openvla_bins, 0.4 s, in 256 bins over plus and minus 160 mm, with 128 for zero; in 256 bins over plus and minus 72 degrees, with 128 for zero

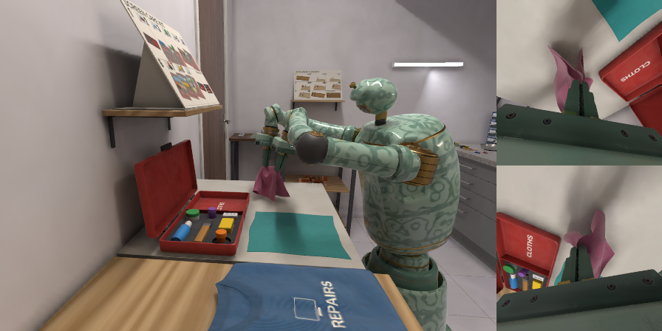R 74 -9 1186, -16 98 8, 86 9 50, 2. L 121 12 1115, -30 90 33, -86 -11 -50, 3. Base. Camera 427, 1 -97 -24

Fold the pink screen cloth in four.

130 132 117 121 167 148 7 103 131 109 120 167 148 9 128 128 128
